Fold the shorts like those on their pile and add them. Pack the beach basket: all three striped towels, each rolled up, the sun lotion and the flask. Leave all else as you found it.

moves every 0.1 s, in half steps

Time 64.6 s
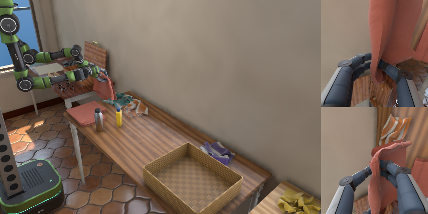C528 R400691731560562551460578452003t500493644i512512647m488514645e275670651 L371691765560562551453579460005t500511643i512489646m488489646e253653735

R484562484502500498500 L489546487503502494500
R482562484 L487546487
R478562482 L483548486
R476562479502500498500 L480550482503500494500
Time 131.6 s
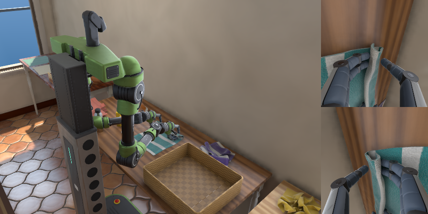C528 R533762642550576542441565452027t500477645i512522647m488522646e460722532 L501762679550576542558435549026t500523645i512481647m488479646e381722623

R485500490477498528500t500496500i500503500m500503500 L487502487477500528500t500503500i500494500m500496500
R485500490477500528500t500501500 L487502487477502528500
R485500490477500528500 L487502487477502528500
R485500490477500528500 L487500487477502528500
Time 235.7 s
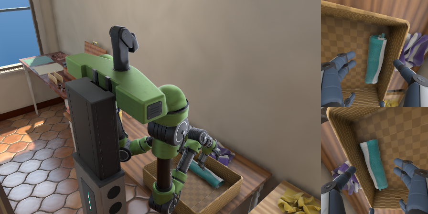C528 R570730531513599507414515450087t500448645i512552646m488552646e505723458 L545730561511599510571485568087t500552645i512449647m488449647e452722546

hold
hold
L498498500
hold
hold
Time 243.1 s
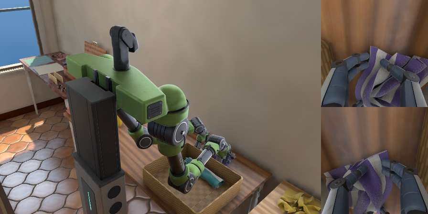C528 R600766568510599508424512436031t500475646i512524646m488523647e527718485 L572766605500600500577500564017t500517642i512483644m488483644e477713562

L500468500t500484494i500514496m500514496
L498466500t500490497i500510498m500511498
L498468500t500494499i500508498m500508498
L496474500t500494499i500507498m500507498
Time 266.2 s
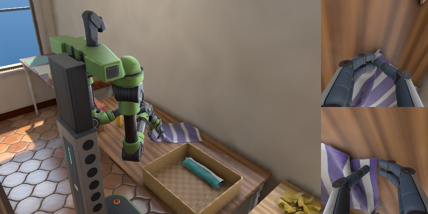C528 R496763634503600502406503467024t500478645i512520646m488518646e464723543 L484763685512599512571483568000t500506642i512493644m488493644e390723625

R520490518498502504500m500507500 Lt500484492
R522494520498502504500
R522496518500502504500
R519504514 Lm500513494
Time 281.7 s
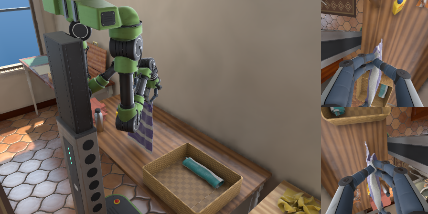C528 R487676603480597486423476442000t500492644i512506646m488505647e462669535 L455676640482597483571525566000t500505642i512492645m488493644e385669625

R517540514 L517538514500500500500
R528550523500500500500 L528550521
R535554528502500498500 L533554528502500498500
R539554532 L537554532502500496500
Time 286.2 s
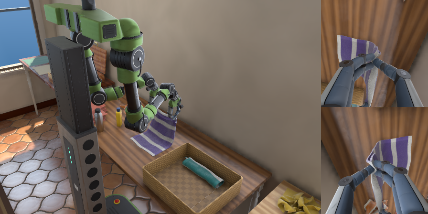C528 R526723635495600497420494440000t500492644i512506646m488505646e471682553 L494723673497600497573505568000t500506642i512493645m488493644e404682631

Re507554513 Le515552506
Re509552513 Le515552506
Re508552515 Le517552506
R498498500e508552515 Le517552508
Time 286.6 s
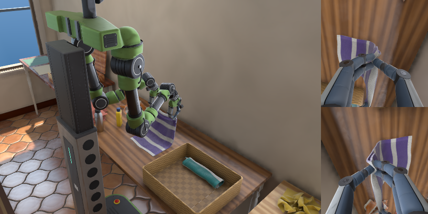C528 R526722635495600497420495440000t500492644i512506646m488505646e472690555 L494723673497600497573505568000t500506642i512493645m488493644e406690632

Re510552517 Le519552508
Re510552517 Le521552508
Re512552519 Le521552508
Re512552519 Le523550510
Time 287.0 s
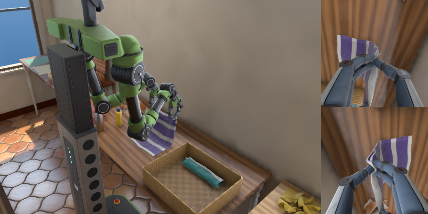C528 R526722635495600497420495440000t500492644i512506646m488505646e473699558 L494723673497600497573505568000t500506642i512493645m488493644e409699633

Re512550521 Le525550511
Re514550522 Le525548511
Re514548524 Le527548511
R498500498e514548524 Le527548511
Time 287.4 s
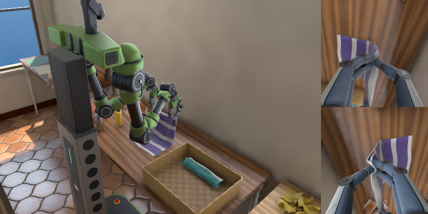C528 R526722635495600497420494440000t500492644i512506646m488505646e475707561 L494723673497600497573505568000t500506642i512493645m488493644e412707634

Re516548524 Le529548511
Re515546526 Le529544511
Re514538522 Le527538511
Re512530519 L498500498e521530508
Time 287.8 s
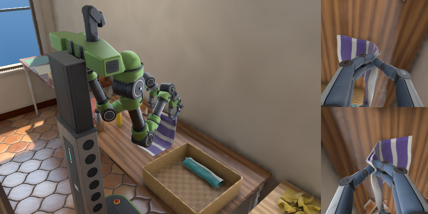C528 R526723635495600497420494440000t500492644i512506646m488505646e477714565 L494723673497600497573505568000t500506642i512493645m488493644e417714636

Re508524515 Le517524508
hold
R498500500e505514509 Le512514505
Re503510506 L498500500
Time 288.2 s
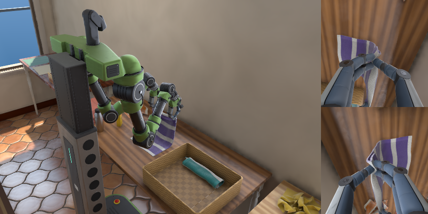C528 R526722635495600497420494440000t500492644i512506646m488505646e479717567 L494723673497600497573505568000t500506642i512493645m488493644e419718637

hold
hold
hold
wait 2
R504508500500500498500 L504508500
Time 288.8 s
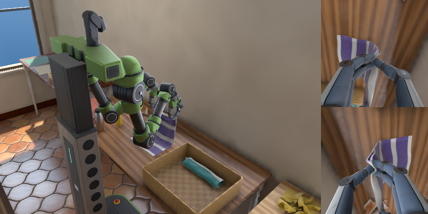C528 R526723635495600497420494440000t500492644i512506646m488505646e479718567 L494723673497600497573505568000t500506642i512493645m488493644e419718637

R510518505 L510518505
R517532510502498496500 L517532510502500498500
R525542515 L523542514
R528550517504498496500 L526550517504502496500
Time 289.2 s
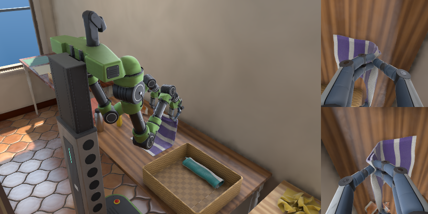C528 R528727637497600498421496439000t500492644i512506646m488505646e479719566 L496727675497600497573504568000t500506642i512493645m488493644e419719637

R530552517504498496500 L530552517
R530552517503498494500 L530552519502502496500
R530550517503498494500 L530550519502502496500
R532550519505500494500 L532550519505502494500
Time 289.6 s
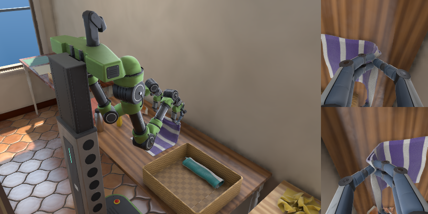C528 R533735640499600499421498439000t500492645i512506646m488505646e479719565 L501735678498600499574502567000t500506642i512493645m488493644e418719637

R532550519507500493500 L532550519507502493500
R536550522509498489500 L534550522509502489500
R536550522512498485500 L536550522512502485500
R536548522514498483500 L536548522514502483500
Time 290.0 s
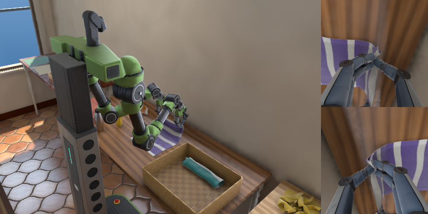C528 R539744644504600503422505438000t500492645i512506646m488505646e478719564 L507744682503600503575496566000t500506642i512493645m488493644e418719637

R534548522514498481500 L534548520516502482500
R526544517516498478500 L526544517518502480500
R519542512521498474500 L519542512521502476500
R510538505525498470500 L511538507525502470500
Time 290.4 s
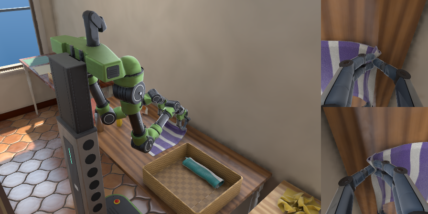C528 R544751647513599510423516438000t500492645i512506646m488505646e476720560 L512751685512599511574484565000t500506642i512493645m488493644e414720635

R506534501528498467500 L506536501528502467500
R502532498530498465500 L500532498530502465500
R500528498530498463500 L498528498530502465500
R496526496530498463500 L494526495530502465500
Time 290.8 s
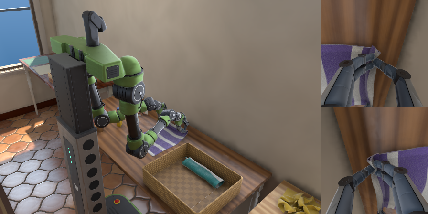C528 R546756648530592525429539442000t500491645i512505646m488505646e469722550 L514756686529592525570462560000t500506642i512493645m488493644e404722630

R493522493530498463500 L493524493530500465500
R489520491528498467500 L489520491530500465500
R485518490525498469500 L487518489528502467500
R483516488523500470500 L485514486525502470500
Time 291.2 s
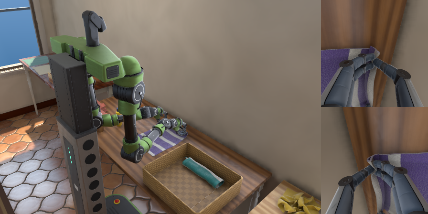C528 R546760647549578540440563451000t500491645i512505646m488505646e464723542 L513760685548578541559437551000t500506642i512493645m488493644e394723627

R481514488523500472500 L483514486523502472500
R481512488523498472500 L484512484523500474500
R483508488521498476500 L484508484521500476500
R483504488518498478500 L488504485518502478500
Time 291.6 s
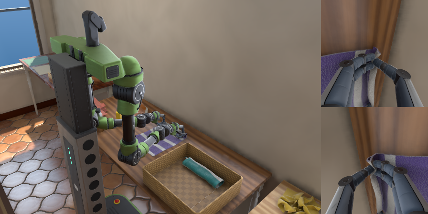C528 R543762645559564549451577459000t500491645i512505646m488505646e461723536 L511762683558565550549424542000t500506642i512493645m488493644e388723625

R487500493514498485500 L491500489512502483500
hold
hold
hold
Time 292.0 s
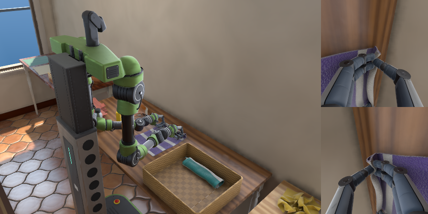C528 R542762644563557553456582463000t500491645i512505646m488505646e460723535 L510763682563558552544418537000t500506642i512493645m488493644e386723624

hold
R498498496491502509500i500483491 L498498500493498509500
R498496496484502518500t500517491i500488494m500487493 L496496500484498520500t500489495i500509496m500508497
R496494498477500526500t500505497i500500498m500499498 L496494498477500528500t500500499i500500499m500499500
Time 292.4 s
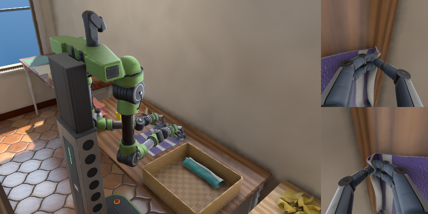C528 R542763644562560551454580462000t500491645i512505646m488505646e460723535 L510763682561560552545420539000t500506642i512493645m488493644e387723625

R496494498477500530500t500494500i500508500m500509500 L496492496475502530500t500509503i500493502m500493502
R494494499475498530500t500492501i500510501m500510500 L499494494475502530500t500511503i500492502m500492502
R494494499475498531500t500492501i500509501m500510500 L496494496475502530500t500510503i500492502m500493502
R494496499473498531500t500496501i500505501m500505501 L496496496475500531500t500504502i500497501
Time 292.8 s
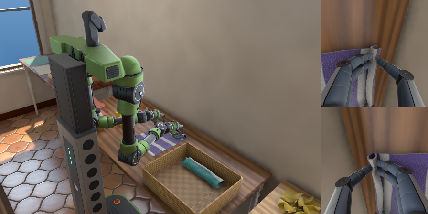C528 R541762643550577541441564451012t500485645i512514646m488514646e461723537 L509762682548577541559436550013t500516645i512486647m488486646e389723625

R494498499475498531500i500501500m500501500 L497498494475502531500i500499500m500499500
R494498499479498524500m500499500 L499498494479502526500t500499500
Rt500501500i500499500m500499500 L499498494
hold
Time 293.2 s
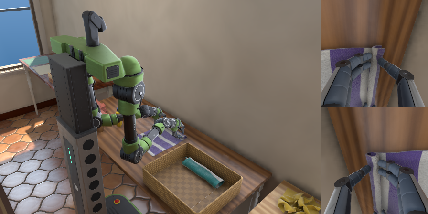C528 R541762643538587531433549444015t500483646i512516646m488515646e464723541 L508762681537587532567451556014t500516646i512485647m488485646e394723627

R496498498
R496498498500500502500
hold
hold
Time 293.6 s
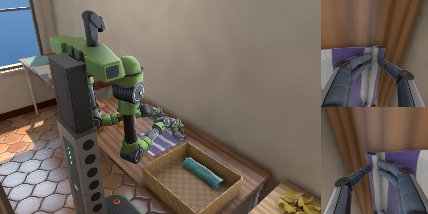C528 R540762643536588530433547443014t500484645i512515646m488515647e464723542 L508762681536588530568453557014t500516646i512485647m488485646e394723627

hold
R496500498493500509500t500493500i500507500m500507500 L496500498493500509500t500507500i500493500m500493500
R495500493484500516500t500491500i500509500m500509500 L492500495484500518500t500509500i500491500m500491500
R493500493477500524500 L491500493477500526500
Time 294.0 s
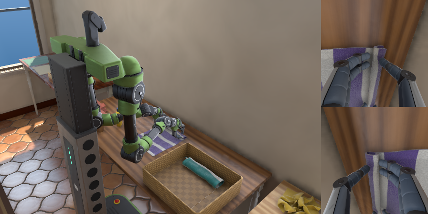C528 R540762643534589529431545443020t500481646i512518647m488518647e465723543 L508762681534590529569456558020t500519646i512482647m488482646e396723627

R491500491475500528500 L491500491475500528500
R489500493475500530500 L491500491475500530500
R489500493477500530500 L491498491477500528500
R491498493484500520500 L493498493484500520500
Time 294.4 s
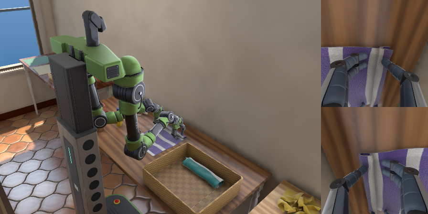C528 R538763641518597515425523437032t500475646i512524647m488524647e469723549 L506763679517597515574477563032t500525646i512476647m488476646e403722630

hold
hold
hold
hold
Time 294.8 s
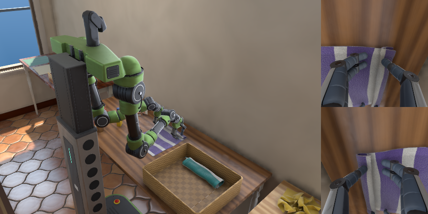C528 R537763641513599511425517437032t500475646i512524647m488524647e470722551 L505763679512599511575484564032t500525646i512476647m488476646e405722631

hold
R500492500t500502500i500498500m500498500 L500490498t500498500i500502500m500501500
R500482502t500508498i500494499m500494499 L502482496t500492498i500506499m500505499
R499474506498500502500t500503499i500498499m500497499 L509474493498500502500t500497499i500502499m500501500
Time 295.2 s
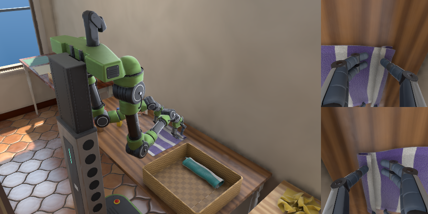C528 R538761641513598511425517437024t500479645i512521646m488521646e470722551 L506761678513599511575483564025t500520645i512479646m488479646e405722631

R501472510495500506500t500509497i500493498m500493498 L515472494495500506500t500492498i500506499m500506499
R506476523491500511500t500497501i500501501m500501501 L528476497491500511500t500503501i500499501m500500501
R511482533486500519500m500502501 L540482504486500517500
R517488544482500522500t500495502 L547488509482500522500
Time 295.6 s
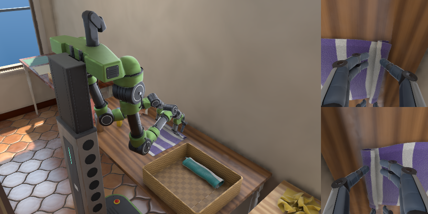C528 R538758645507600506424509436025t500478645i512520647m488520646e474721557 L510758678506600505576492564025t500522645i512479647m488479647e412721633

R521492546479500524500 L549492515479500524500m500499500
R524500541479500524500 L542500519479500524500
R523508531481500524500 L534506520482500522500
R520514520484500520500 L524514517484500520500
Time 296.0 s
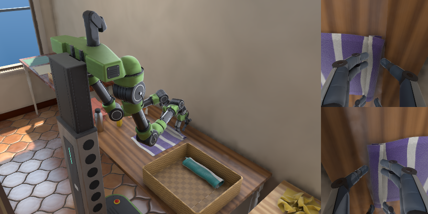C528 R542759651493600494424491436027t500477646i512521647m488521646e483716571 L517759681493600494576510564027t500523645i512479647m488479647e427715640

R515516514486500515500 L517516514486500515500
R509512507493500509500 L509512507491500509500
hold
hold
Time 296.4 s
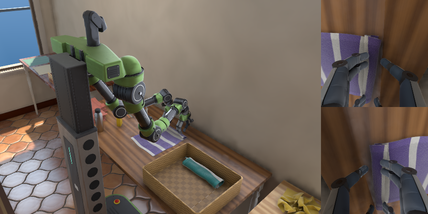C528 R544761652487599489424484437027t500477646i512521647m488521646e488713576 L519761682487599489575517564027t500523645i512479647m488479647e433712643

R498498500500500500500
R498498500
L498500500
hold
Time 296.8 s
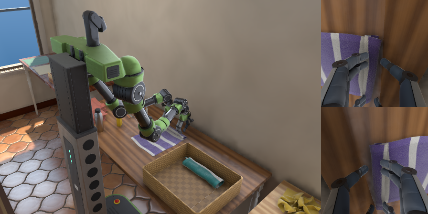C528 R544761652487599489424483437027t500477646i512521647m488521646e488713577 L519761682487599489575517564027t500523645i512479647m488479647e433712643

hold
L498500500
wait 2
R500504498 L498504502500500502500
R500510500498500502500 L500510502498500502500
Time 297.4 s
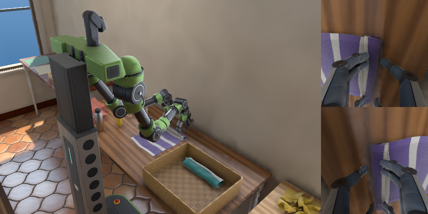C528 R544761652487599489424483437027t500477646i512521647m488521646e488713577 L519761682487598489575517564027t500523645i512479647m488479647e433712643

R502516500 L500516502498500504500
R502518502498500504500 L502516500
R502518500498500504500 L500518500498500504500
R500518500498500504500 L500516500498500504500
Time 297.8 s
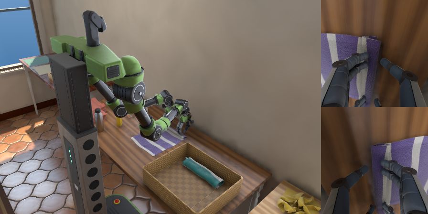C528 R544764653485598488425481437027t500477646i512521647m488521646e489712578 L519764683485598487575520563027t500523645i512479647m488479647e435711644

R500516500 L500516500
R500514500 L500514500
L498512500
R498504500 L498506500i500499500
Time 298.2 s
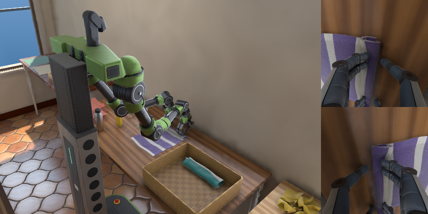C528 R544766653485598487425480437027t500477646i512521647m488521646e490712578 L519766683484598487575521563026t500523645i512480647m488479646e436710645

hold
Li500498500
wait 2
R496502498498500502500t500505500i500495500m500496500 L496504498498500500500t500496500i500503500m500505500
L494502497498500502500
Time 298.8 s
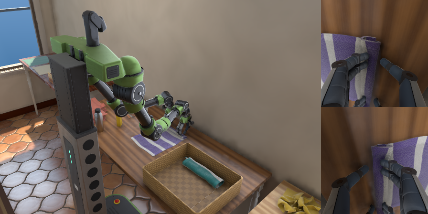C528 R544766653484598487425479437023t500480646i512520647m488520646e490712578 L519766683484598486575521563023t500520645i512481646m488480647e436710645

R494500495498500502500t500505500i500494500m500496500 L494502495t500495500i500503501m500505500
R494500495t500505500i500494500m500496501 L494502495t500496500i500503501m500505500
R494500495t500505500i500494499m500496500 L494502495t500496500i500503501m500505500
R494500495t500505500i500493499m500495500 L492502495t500496500i500504500m500506499
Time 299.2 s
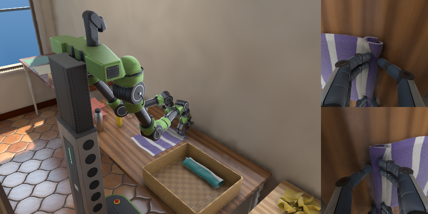C528 R544766652483598486425478437014t500485646i512516647m488516647e490712578 L519766682483597486574522563015t500516645i512485646m488483647e436710645

R494500495502500498500t500505500i500493499m500495500 L492500495502500498500t500496500i500504500m500506499
R494498495504500496500t500505500m500495500 L492500495504500496500t500495500i500504500
R494498495507500493500t500506500i500494500m500495500 L492498495507500493500t500495500i500504501m500505500
R494498495507500491500t500506500i500494500m500494500 L492498495507500491500t500495500i500504500m500505500
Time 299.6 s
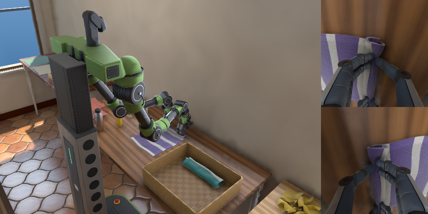C528 R543766652485598488425481437004t500490646i512511647m488512647e488713577 L518766682485598488575519563005t500511646i512489647m488487647e434712644

R494498495t500507499i500494499m500494499 Lt500495500i500505500m500505500
Rt500508499i500492499m500493499 Lt500495500i500505500m500506500
Rt500507499m500493499 Lt500494500i500505500m500506500
Rt500503499i500497499 Lt500498499i500506499m500507499
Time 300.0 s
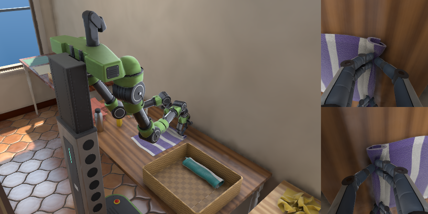C528 R543765651488599490424484437000t500493648i512509649m488509648e487714575 L518765682488599489575516564001t500509647i512491648m488490648e432713643

Rt500506498i500495498m500497499 Li500503499m500508499
Rt500515493i500488495m500490496 Lt500487494i500509496m500510496
Rt500523487i500481491m500484492 Lt500478489i500516492m500516492
Rt500528482i500476488m500479489 Lt500472484i500521489m500521488
hold
hold
Rt500526484
Lm500520490
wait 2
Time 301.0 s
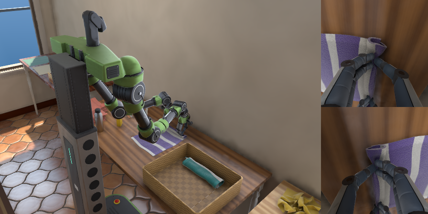C528 R543765652488599490424484437000t500495646i512509648m488507647e487714575 L518765682488599489575516564000t500508646i512492647m488493647e432713643

R498500496505500492500 L496500498507500495500
R496496496511500487500 L494496497511500487500
R495490493518500478500 L492490495520500478500
R493484493525500470500 L489486493525500470500
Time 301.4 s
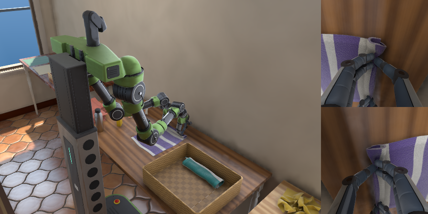C528 R543765651493600495424491436000t500495646i512509648m488507647e484716572 L518765681493600494576509564000t500508646i512492647m488493647e428715641

R491484491528500465500 L489484491530500465500
R489484491530500463500 L487484491530500463500
R489484489530500461500 L487484491532500463500
R489486489532500463500 L487486491532500463500i500520490
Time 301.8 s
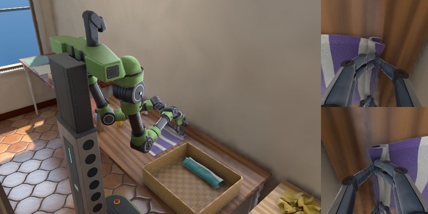C528 R542762650516598513425520437000t500495646i512508648m488507647e476720561 L516762680515598513575480563000t500508646i512493647m488493647e415720634

R487488489532500463500 L487488491532500463500
R487490489530500463500 L487490491532500463500
R485494486530500463500 L485494488530500463500
R483498486530500463500 L483496486530500463500
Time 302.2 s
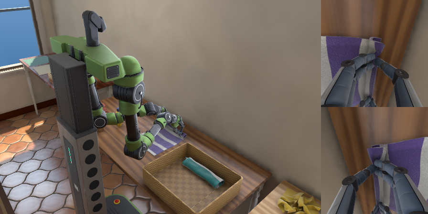C528 R540760649535589529431545443000t500495646i512508648m488507647e468723549 L515761679534589529568455558000t500508646i512493647m488493647e402722629

R482500482530500463500 L480500484530500463500
R478500482530500463500 L478500484532500463500
R476502479530500463500 L474502481532500463500
R472504477530498465500 L472504477530502465500
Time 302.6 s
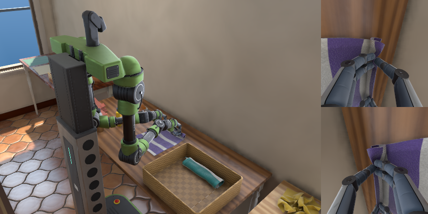C528 R538760647550576541441565451000t500495646i512508648m488507647e462723538 L512760677549576542558435550000t500508646i512493646m488494647e391723626

R470510475525498469500 L470508475525502469500
R467514472523498474500 L469512473521502474500
R470514475518500480500 L470514475516500480500
R474512479514500483500 L474514479514500485500
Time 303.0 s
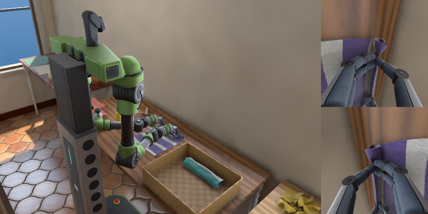C528 R532762643561561551454580461000t500495646i512508648m488506646e459722530 L507762673561561551547421539000t500508646i512493646m488494647e383722624

L483508486
R491504493 L491504493505500494500
hold
hold
